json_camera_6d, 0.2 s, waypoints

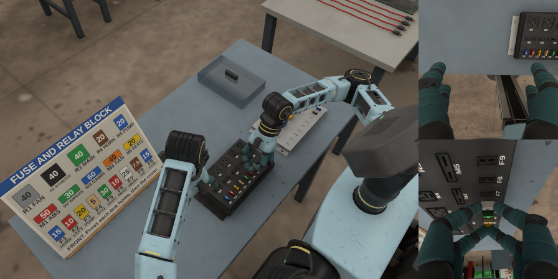R 139 85 1083, -26 81 53, 75 51 -43, 13, tips 18 -15 130, 19 14 130, -19 5 127, -19 -6 127. L -43 146 843, 2 58 82, 66 -62 43, 112, tips 19 66 131, 19 -66 131, -19 -66 131, -19 66 131. Base. Camera 1026, -2 -58 -82
{"right": {"position": [0.139, 0.085, 1.083], "rotation": [0.615, -0.282, 0.736, 0.746, 0.512, -0.427], "gripper": 0.013, "thumb": [0.018, -0.015, 0.130], "index": [0.019, 0.014, 0.130], "middle": [-0.019, 0.005, 0.127], "ring": [-0.019, -0.006, 0.127]}, "left": {"position": [-0.043, 0.146, 0.843], "rotation": [-0.753, -0.530, 0.390, 0.658, -0.622, 0.425], "gripper": 0.112, "thumb": [0.019, 0.066, 0.131], "index": [0.019, -0.066, 0.131], "middle": [-0.019, -0.066, 0.131], "ring": [-0.019, 0.066, 0.131]}, "base": [0.000, 0.000, 0.000]}

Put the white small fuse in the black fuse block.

{"right": {"position": [0.140, 0.088, 1.088], "rotation": [0.615, -0.282, 0.736, 0.746, 0.512, -0.427], "gripper": 0.000, "thumb": [0.018, 0.009, 0.118], "index": [0.020, -0.021, 0.108], "middle": [-0.019, -0.019, 0.110], "ring": [-0.019, 0.019, 0.111]}, "left": {"position": [-0.043, 0.146, 0.843], "rotation": [-0.753, -0.530, 0.391, 0.658, -0.621, 0.426], "gripper": 0.112, "thumb": [0.019, 0.066, 0.131], "index": [0.019, -0.066, 0.131], "middle": [-0.019, -0.066, 0.131], "ring": [-0.019, 0.066, 0.131]}, "base": [0.000, 0.000, 0.000]}
